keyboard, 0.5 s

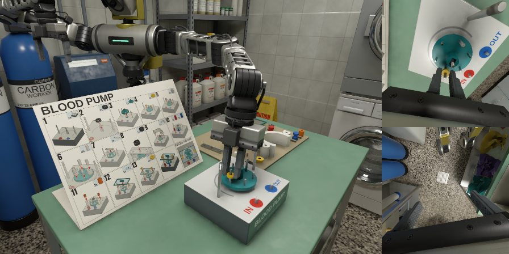R -505 126 918, 0 100 0, 96 0 -29, 110. L 100 322 480, -8 99 -11, 83 0 -55, 18. Base. Camera 440, 0 40 92, 100 -1 0

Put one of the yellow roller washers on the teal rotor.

L> f12 x18
